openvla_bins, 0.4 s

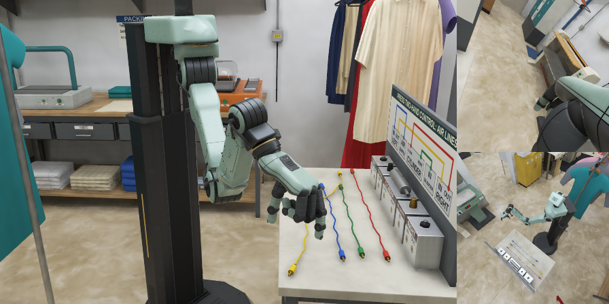R 148 159 923, -1 97 26, 77 17 -61, 69, tips 20 -5 149, 20 113 150, 8 53 90, -13 49 80. Base. Camera 707, -2 -94 -34

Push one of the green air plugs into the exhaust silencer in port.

163 143 170 101 107 133 99 128 139 127 128 117 120 128 128 128 128 128 128 128 128 128
